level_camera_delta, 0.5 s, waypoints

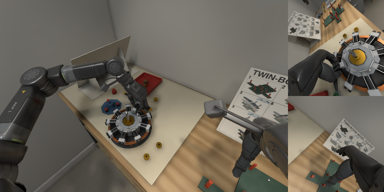R 216 324 136, 0 100 0, 67 0 74, 96, tips 15 -12 123, 21 106 124, 4 106 125, -13 107 122, -28 104 102. L -68 467 431, -7 99 13, -86 -13 50, 17, tips 16 -29 124, 24 -60 125, 7 -63 125, -10 -43 56, -22 -42 51. Base. Camera 1398, -5 68 73, 100 8 0

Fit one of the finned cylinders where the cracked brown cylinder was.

R500500500 L501501496500501499485t502468487i497516494m499515493r500500500l500500500 B500500500
